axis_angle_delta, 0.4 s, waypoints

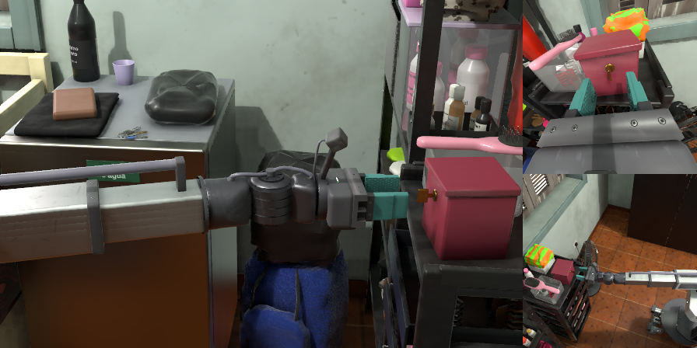R 856 240 940, 99 14 0, 14 -99 2, 49. Camera 745 -688 1408, -8 90 -43, 100 10 1

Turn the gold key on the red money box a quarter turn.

position: -5.6 -0.8 0.1; rotation: 0.08 0.99 0.15 0.1; gripper: 6.0
